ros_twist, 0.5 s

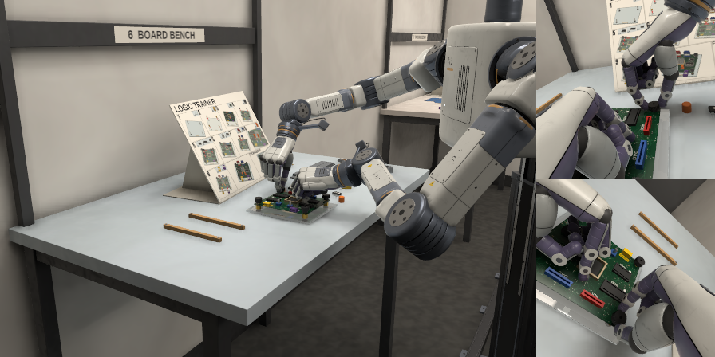R 502 -245 38, 0 0 -100, 55 83 1, 5, tips 11 33 124, 18 61 126, 6 45 70, -10 41 62, -22 41 56. L 450 -180 30, 31 -51 -80, -92 5 -39, 0, tips 21 -44 81, 17 -51 125, 6 -44 74, -10 -40 66, -22 -39 59. Base. Camera 573 1092 433, -3 -96 -27, -100 3 0

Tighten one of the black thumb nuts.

right_twist: {linear: {x: 0.000, y: 0.000, z: 0.000}, angular: {x: 0.00, y: 0.00, z: 0.00}}
right_gripper: {position: 0.013}
right_thumb: {thumb_x: -0.009, thumb_y: -0.033, thumb_z: 0.006}
right_index: {index_x: -0.001, index_y: 0.032, index_z: 0.007}
right_middle: {middle_x: 0.000, middle_y: 0.000, middle_z: 0.000}
right_ring: {ring_x: 0.000, ring_y: 0.000, ring_z: 0.000}
right_little: {little_x: 0.000, little_y: 0.000, little_z: 0.000}
left_twist: {linear: {x: 0.000, y: 0.000, z: 0.000}, angular: {x: 0.00, y: 0.00, z: 0.00}}
left_gripper: {position: 0.000}
left_thumb: {thumb_x: 0.000, thumb_y: 0.000, thumb_z: 0.000}
left_index: {index_x: 0.002, index_y: 0.002, index_z: 0.000}
left_middle: {middle_x: 0.000, middle_y: 0.000, middle_z: 0.000}
left_ring: {ring_x: 0.000, ring_y: 0.000, ring_z: 0.000}
left_little: {little_x: 0.000, little_y: 0.000, little_z: 0.000}
cmd_vel: {linear: {x: 0.000, y: 0.000}, angular: {z: 0.000}}
